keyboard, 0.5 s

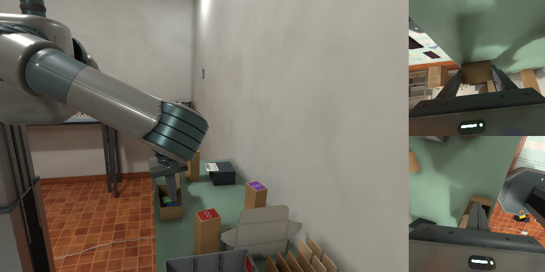R -101 513 817, 10 98 17, -95 14 -27, 0. L -152 590 991, 21 57 -79, 97 0 26, 84. Base. Camera 619, 1 31 95, 100 -3 0

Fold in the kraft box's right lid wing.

R> d3 r1 w34 z5 L> x4
